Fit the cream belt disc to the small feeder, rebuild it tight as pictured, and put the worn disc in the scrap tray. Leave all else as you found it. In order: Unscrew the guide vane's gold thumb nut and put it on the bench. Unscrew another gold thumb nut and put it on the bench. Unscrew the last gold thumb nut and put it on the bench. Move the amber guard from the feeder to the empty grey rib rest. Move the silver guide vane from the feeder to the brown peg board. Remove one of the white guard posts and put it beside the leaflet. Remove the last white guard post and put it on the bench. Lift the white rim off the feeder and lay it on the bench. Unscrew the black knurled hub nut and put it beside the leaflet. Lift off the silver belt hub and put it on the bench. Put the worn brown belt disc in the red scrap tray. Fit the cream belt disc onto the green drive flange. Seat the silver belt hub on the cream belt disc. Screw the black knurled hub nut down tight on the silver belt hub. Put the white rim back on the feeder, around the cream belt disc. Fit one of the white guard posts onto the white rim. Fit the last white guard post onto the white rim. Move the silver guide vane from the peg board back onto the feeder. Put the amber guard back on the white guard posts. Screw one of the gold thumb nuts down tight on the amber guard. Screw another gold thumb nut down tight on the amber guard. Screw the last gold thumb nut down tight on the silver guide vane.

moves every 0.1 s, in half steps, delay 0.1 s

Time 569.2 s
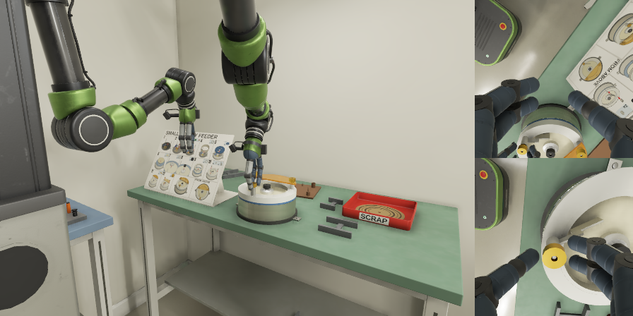C511 R511564481500600504527496596030t500476646i512523647m488523646e502473417 L456537502500600500511500599030t500524646i512477647m488477647e408511418

R502498494501356498500
R502498494501356496500
R503498497501356496500
R503498497501356496500
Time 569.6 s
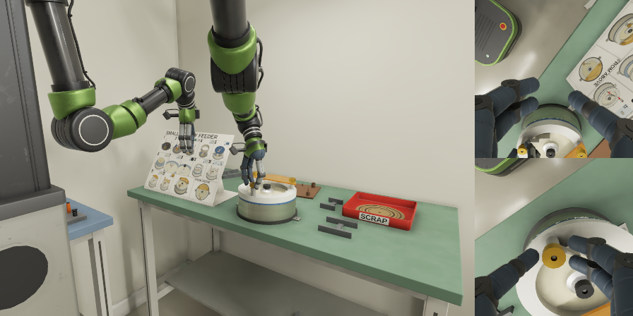C511 R511564481496600503447495585030t500476646i512523647m488523646e496480412 L456537502500600500511500599030t500524646i512477647m488477647e408511418

R502498499501356498500
R502498499501356498500
R502498501502356499500
R502498501504356499500
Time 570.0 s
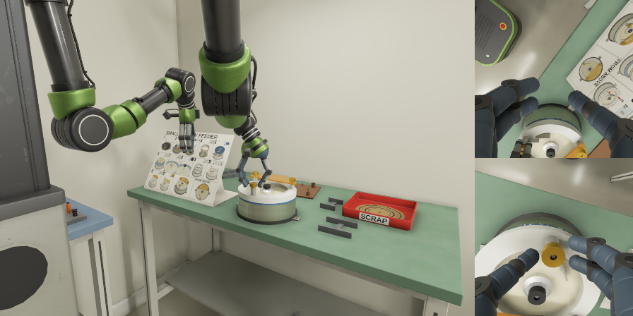C511 R511564481495600499402495518030t500476646i512523647m488523646e492492399 L456537502500600500511500599030t500524646i512477647m488477647e408511418

R502498501504356499500
R500498500504356499500
R500498500504364499500
R502498501504404499500
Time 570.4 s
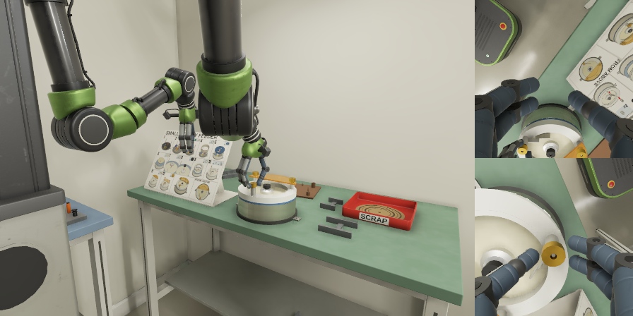C511 R511564481496600496421494439030t500476646i512523647m488523646e492500387 L456537502500600500511500599030t500524646i512476647m488477647e408511418

R502498501504448499500
hold
hold
R499498498
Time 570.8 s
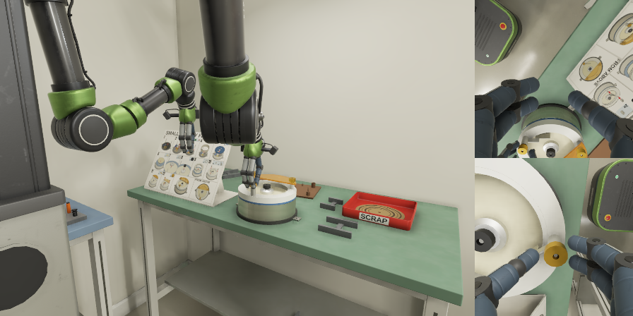C511 R512564481499600496453496412030t500476646i512523647m488523646e494503382 L456537502500600500511500599030t500524646i512476647m488477647e408511418

R499498498502500501500
hold
hold
R501498496500502500500t500505500i500494500m500496500
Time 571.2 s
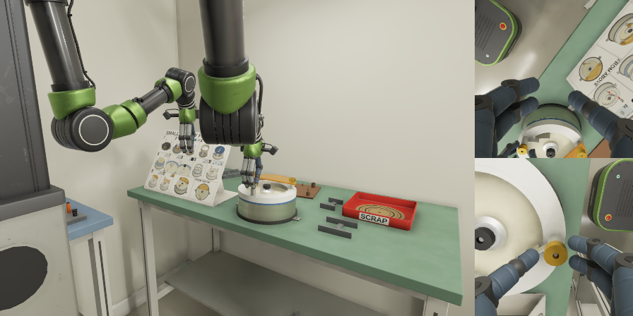C511 R511564481499600497453497412030t500476646i512523647m488523646e494503382 L456537502500600500511500599030t500524646i512477647m488477647e408511418

hold
R499498496500504500500t500505500i500494500m500496500
R499498498500504500500t500505500i500494499m500496500
R499498498500506500500t500505500i500494500m500496500
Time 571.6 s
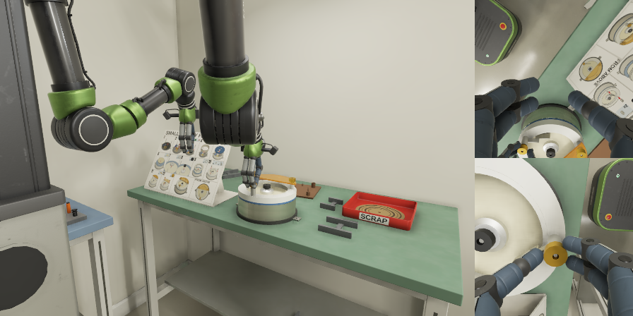C511 R511564481499600497452496412020t500481646i512517647m488519646e494503382 L456537502500600500511500599030t500524646i512476647m488477647e408511418

R501498498500508500500t500501500i500499500m500496500
R501498498500526500500m500496500
R501498496500550500500t500502499i500497499m500501500
R499498496500586500500t500507498i500494498m500498499
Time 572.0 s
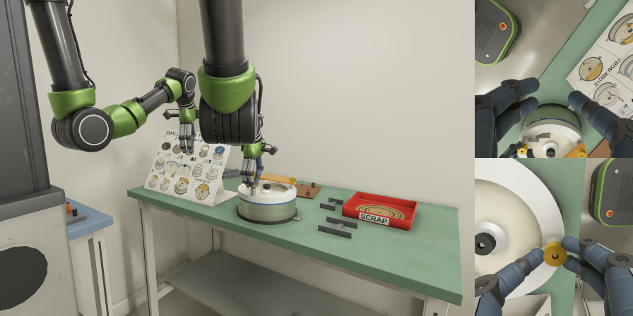C511 R511563481498600497444496417017t500482646i512516647m488516647e493503382 L456537502500600500511500599030t500524646i512476647m488477647e408511418

R501500496500614500500t500510496i500492497m500495498
R499498496500634500500t500512495i500492497m500493497
R499498496501640498500t500512495i500491497m500493498
R499498496499642498500
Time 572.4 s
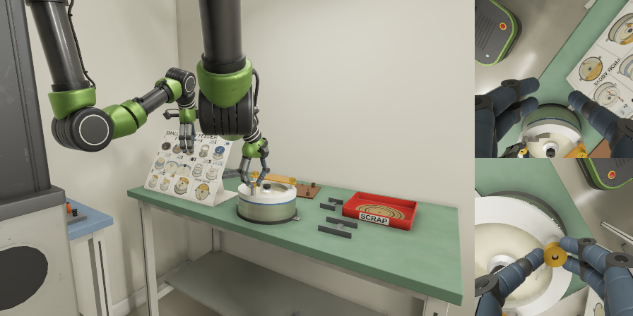C511 R512564481495600499406495467014t500483645i512514647m488515646e492500388 L456537502500600500511500599030t500524646i512476647m488477647e408511418

R497498495499642498500t500511496
R497496495498644499500
R497496495498644499500
R497496495498644501500
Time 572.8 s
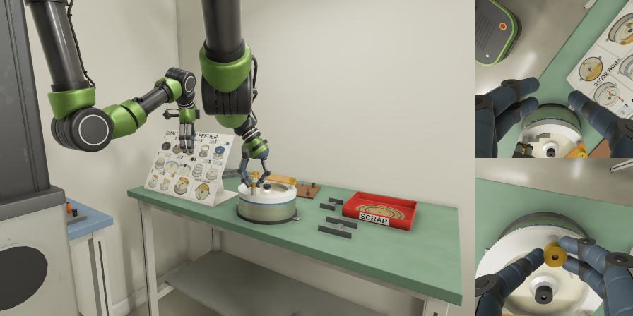C511 R512564481496600503412496547014t500483645i512514647m488515646e492491401 L456537502500600500511500599030t500524646i512476647m488477647e408511418

R497496495498642501500
R497496495498642501500
R497496495498644501500
R497496497499644502500
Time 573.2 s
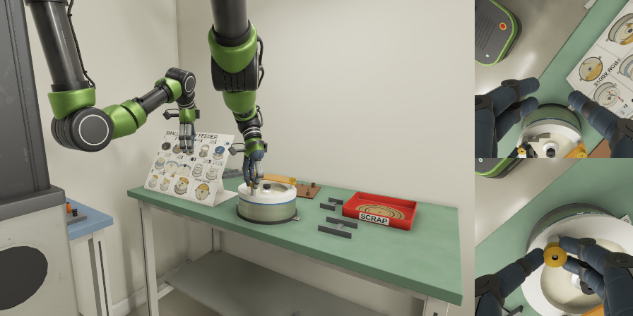C511 R511564480500600504474496597014t500483645i512514647m488515646e497478413 L456537502500600500511500599030t500524646i512476647m488477647e408511418

R497496497499644502500
R497496497499644502500
R497498497501644502500
R496498499501644502500
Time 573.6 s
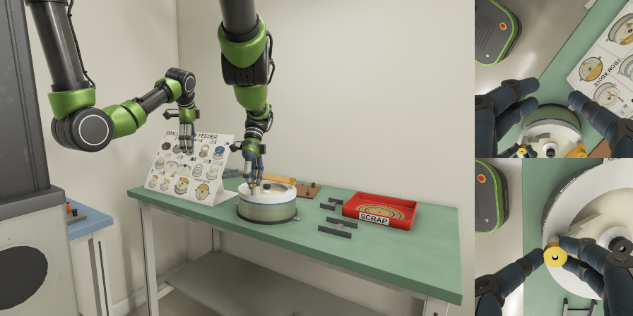C511 R511564481504600503554496584014t500483645i512514647m488515646e502475415 L456537502500600500511500599030t500524646i512476647m488477647e408511418

R496498499503644503500
R498498499503644505500
R498498499503644503500
R498498499501642502500
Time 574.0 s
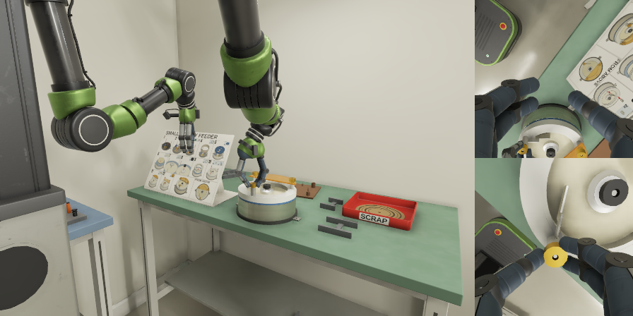C511 R511564481505600500598495517014t500483645i512514647m488515646e504487403 L456537502500600500511500599030t500524646i512476647m488477647e408511418

R498498499501642502500
R500498500501642502500
R501498498502644501500
R501498498502644499500
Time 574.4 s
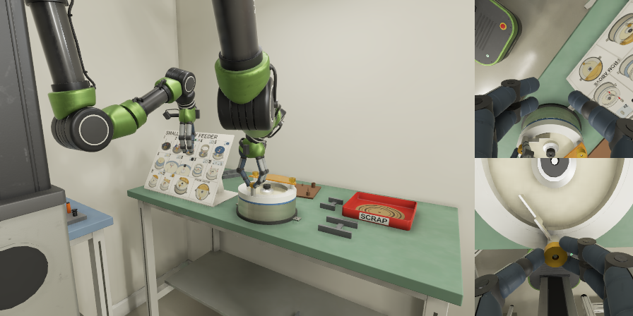C511 R511564481503600496579495439014t500483645i512514647m488515646e502497390 L456537502500600500511500599030t500524646i512476647m488477647e408511418

R501498498504636499500
R498498499504596499500
R498498499504552499500
hold
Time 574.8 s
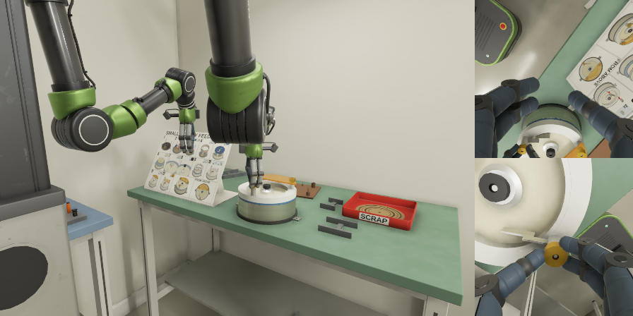C511 R511564481500600496521496402014t500484645i512514647m488515646e497503382 L456537502500600500511500599030t500524646i512476647m488477647e408511418

hold
hold
hold
R499498498500498500500t500505499i500495499m500496499
R499498498500492500500t500499500i500499500m500499500
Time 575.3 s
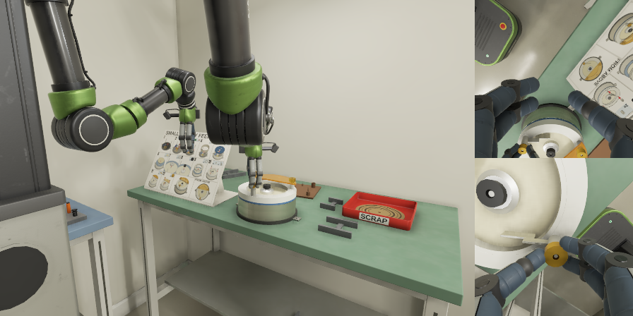C511 R511564481501600497517497401014t500484645i512515647m488515646e497503381 L456537502500600500511500599030t500524646i512476647m488477647e408511418

R499498498500474500500t500498500i500501500m500501500
R497500497500450500500t500497500i500502500m500503500
R497500497498416499500t500497500i500504500m500504500
R497500497500388500500t500494500i500508499m500507500
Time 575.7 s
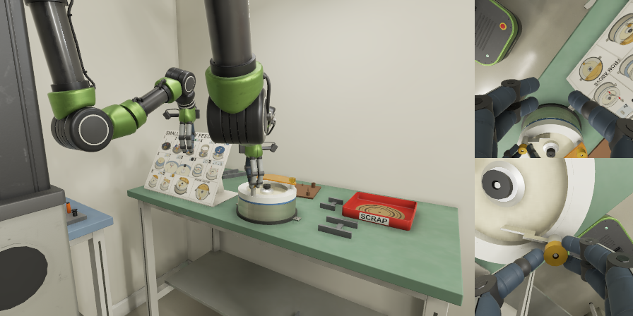C511 R511564481501600497534496406019t500481645i512517647m488517647e497503382 L456537502500600500511500599030t500524646i512476647m488477647e408511418

R499498498500370500500t500496500m500505500
R499498496502364501500t500497500i500504499
R499496496501362502500i500501500
R497496495499360502500
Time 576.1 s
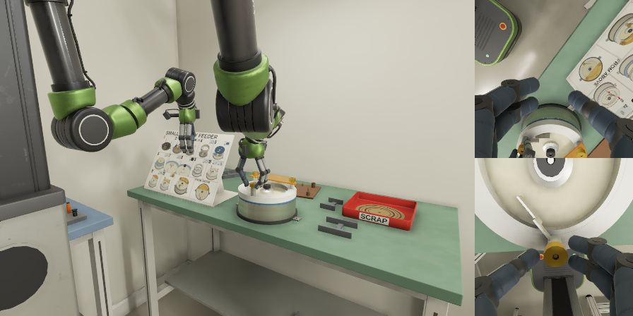C511 R511564481504600498588495452030t500476645i512524646m488523647e501498389 L456537502500600500511500599030t500524646i512476647m488477647e408511418

R499496496499360502500
R499496496499362502500
R499496496498362501500
R499496496498362501500
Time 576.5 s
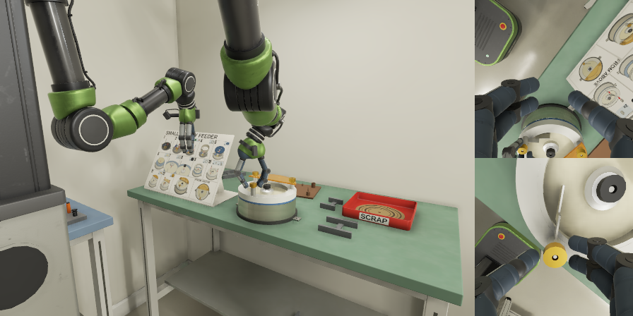C511 R511564481504600502595496530030t500476645i512523647m488523647e504489402 L456537502500600500511500599030t500524646i512476647m488477647e408511418

R498496493498362499500
R500496492498362499500
R500496492498362499500
R502494494498360499500
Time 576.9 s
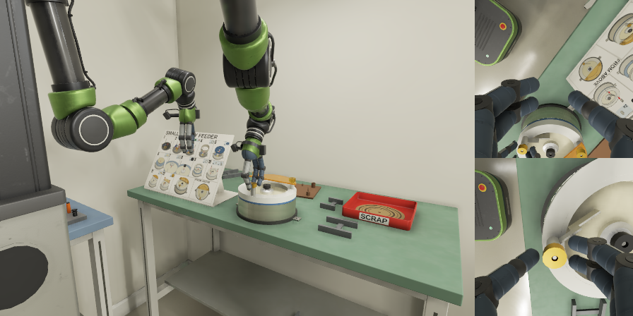C511 R511564481502600504545496589030t500476645i512523647m488523647e503476414 L456537502500600500511500599030t500524646i512477647m488477647e408511418

R500496494500360500500
R502496494500360500500
R502498494501362498500
R503496497501362498500
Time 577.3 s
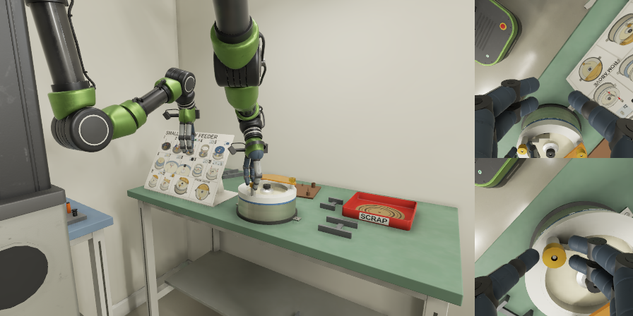C511 R511564481497600503466496594030t500476645i512523647m488523647e498475415 L456537502500600500511500599030t500524646i512476647m488477647e408511418

R501498496501362496500
R502498499501360498500
R501500498501360498500
R502498499502360499500
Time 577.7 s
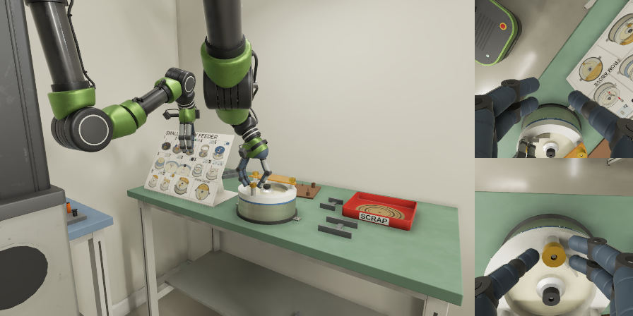C511 R511564481496600501409496541030t500476645i512523647m488523647e493488404 L456537502500600500511500599030t500524646i512476647m488477647e408511418

R501498498502362499500
R501498498502362499500
R500498500502362499500
R500498500504368499500
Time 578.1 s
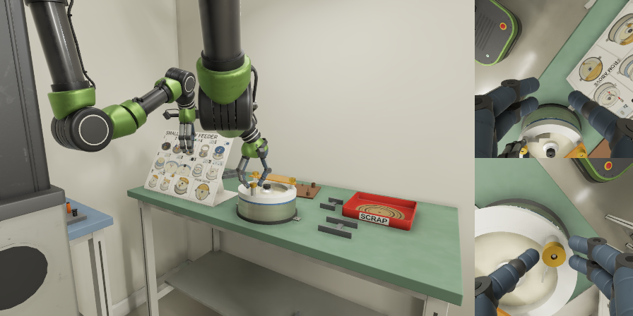C511 R511564481496600497407495463030t500476645i512523647m488523647e492498391 L456537502500600500511500599030t500524646i512476647m488477647e408511418

R502498501504406499500
R502498501504450499500
hold
hold
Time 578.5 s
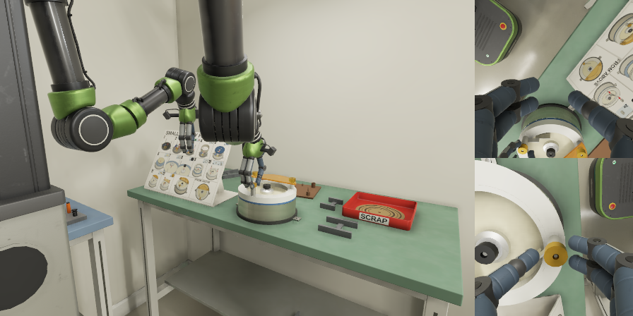C511 R512564481499600497437496422030t500476645i512523647m488523647e493502384 L456537502500600500511500599030t500524646i512476647m488477647e408511418

hold
hold
R499498496t500505500i500495500m500495500
R499498496500502500500
R499498496500504500500t500505500i500495500m500495500
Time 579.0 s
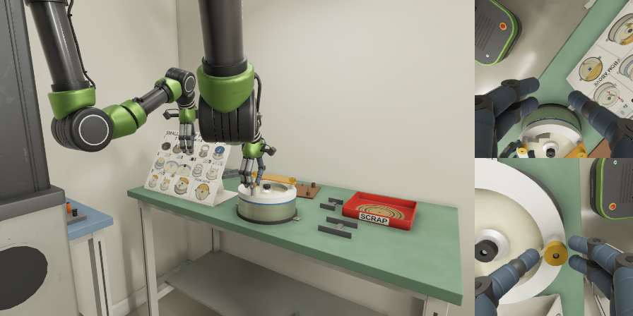C511 R512564481498600497437497422028t500477645i512523647m488522647e493502383 L456537502500600500511500599030t500524646i512477647m488477647e408511418

Rt500505500i500495500m500495500
R499498498499506502500t500505500i500495500m500495500
R499498498499508502500t500501500i500495500m500495500
R501498496500526500500t500501500i500499500m500499500
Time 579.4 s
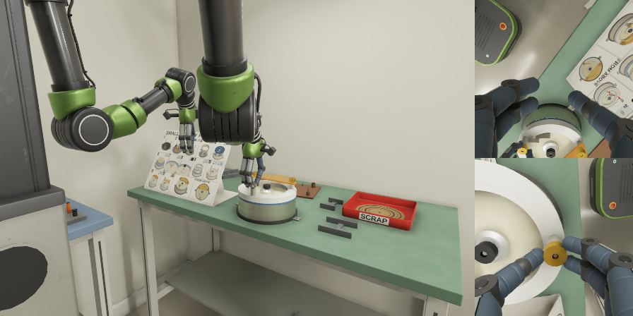C511 R511564481498600497436497423017t500482646i512517647m488516647e493502383 L456537502500600500511500599030t500524646i512477647m488477647e408511418

R501500496500550500500t500506497i500496498m500496498
R501500496500586500500t500512495i500493497m500493497
R499500496500614500500t500515494i500490496m500490496
R500498494501634498500
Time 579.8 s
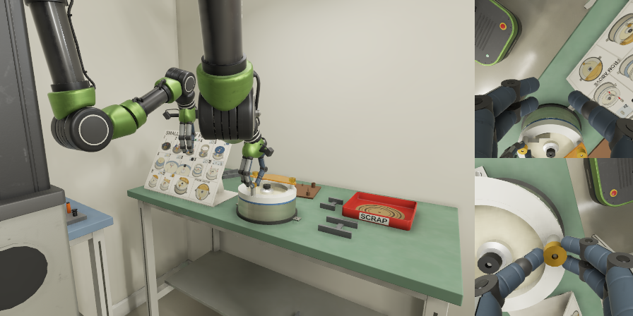C511 R512564481497600498419496442016t500483645i512516647m488515646e492501386 L456537502500600500511500599030t500524646i512476647m488477647e408511418

R500498494499640498500
R498496493499642498500
R498496493498642499500t500513495
R497496495498644499500
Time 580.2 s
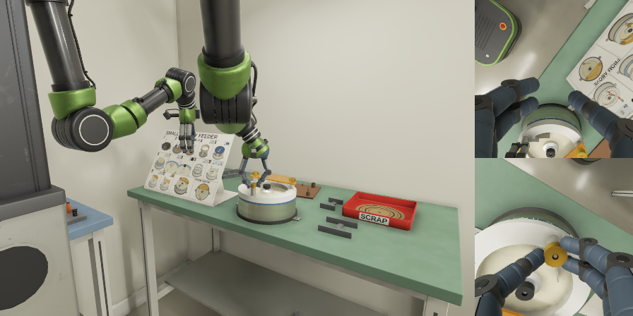C511 R512564481496600501401496516014t500483645i512515646m488514646e492494397 L456537502500600500511500599030t500524646i512477647m488477647e408511418

R497496495498644499500
R497496495498644501500
R497496495498642501500
R495496494499642502500
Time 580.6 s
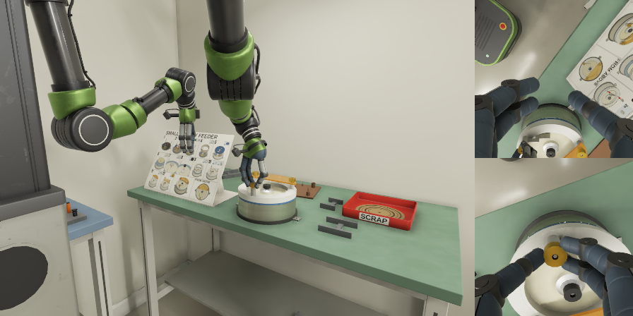C511 R512564481498600504445496583014t500483645i512515646m488514646e495481411 L456537502500600500511500599030t500524646i512477647m488477647e408511418

R495496494499644502500
R495496496499644502500
R497496497499644504500
R497496497499644502500
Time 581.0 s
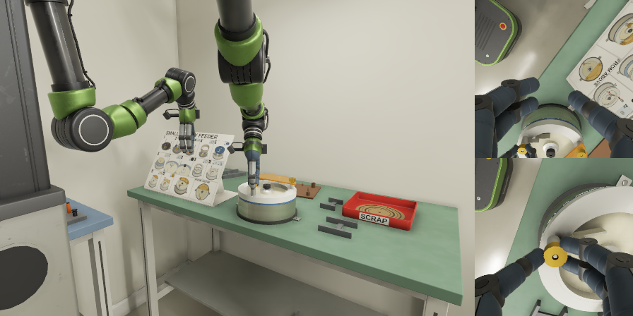C511 R511564480502600504524496597014t500483645i512515646m488514646e501474416 L456537502500600500511500599030t500524646i512476647m488477647e408511418

R497496497501640502500
R497496497501622502500
R497496497501600502500
R499496498501584502500
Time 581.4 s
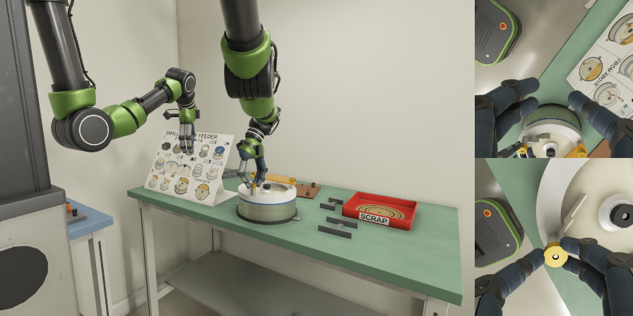C511 R511564481504600502586496551014t500484645i512515646m488515646e504483407 L456537502500600500511500599030t500524646i512476647m488477647e408511418

R498496499500578500500
R498496499500576500500
R499496498502574501500
R499496498502574501500
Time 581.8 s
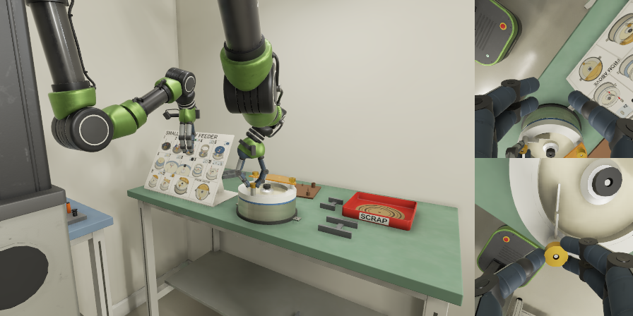C511 R511564481504600500600496505014t500484645i512515646m488515647e504490400 L456537502500600500511500599030t500524646i512476647m488477647e408511418

R499496498502574501500
R499496498500576500500
R501496498502576501500
R501496498502576501500
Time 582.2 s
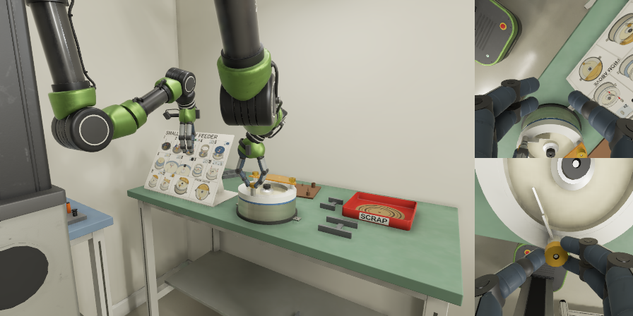C511 R511564481504600498593496463014t500484645i512515646m488515647e502496392 L456537502500600500511500599030t500524646i512476647m488477647e408511418

R501496498502576501500
R501496498500576500500
R501496498501572498500
R499496498501550498500
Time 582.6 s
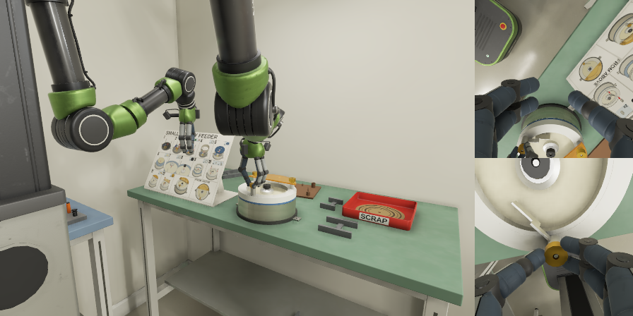C511 R511564481502600497568497427014t500484645i512515646m488515647e500500386 L456537502500600500511500599030t500524646i512476647m488477647e408511418

R499496498501528498500m500489496
hold
hold
hold
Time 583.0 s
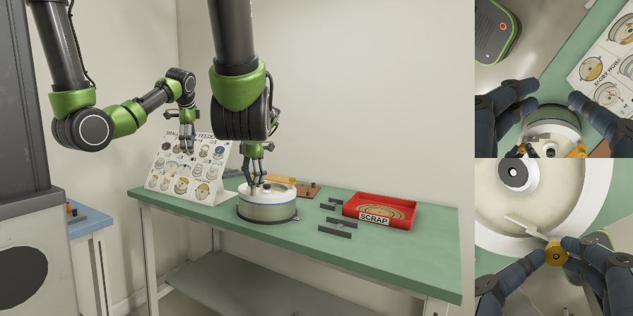C511 R511564481502600497550496414014t500484645i512515646m488515647e499502384 L456537502500600500511500599030t500524646i512476647m488477647e408511418

hold
R499496496500512500500
R499496496500526500500
R499496498500536500500
R499496498500540500500
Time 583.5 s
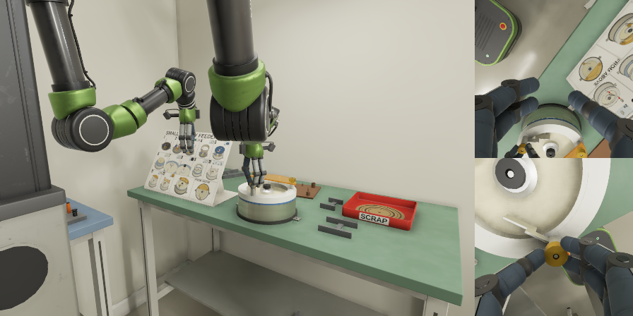C511 R511564481502600497546496411014t500484645i512515646m488515647e498502383 L456537502500600500511500599030t500524646i512476647m488477647e408511418

R499496498500542500500
R499496498502540501500
R499496498502530499500
hold
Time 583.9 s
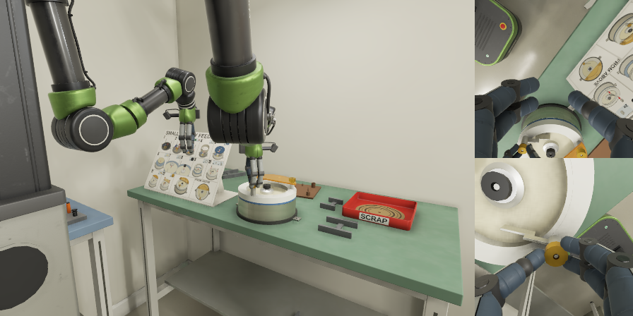C511 R511564481501600496524496403015t500484645i512515646m488516647e497503382 L456537502500600500511500599030t500524646i512476647m488477647e408511418

Rt500512496m500487495
hold
hold
Rt500506498i500496499m500493498 Lt500508500i500492500m500492500
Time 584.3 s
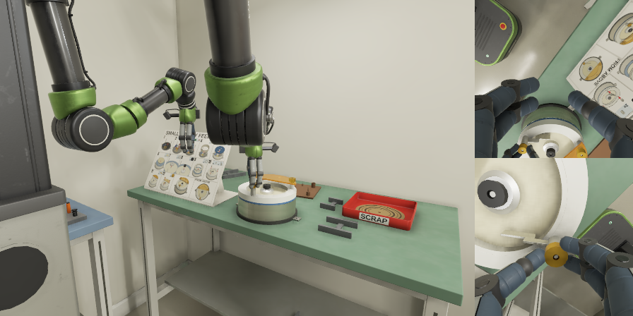C511 R511564481501600497518497402015t500484645i512515646m488517647e497503381 L456537502500600500511500599030t500524646i512477647m488477647e408511418

Rt500500499i500500501m500499500 Lt500517500i500484500m500484500
Rt500499500i500502500m500501500 Lt500524500i500477500m500477500
Rt500498500i500502500m500503500 Lt500526500i500474500m500474500
Rt500497500i500503499m500504500 Lt500527499i500473499m500472499
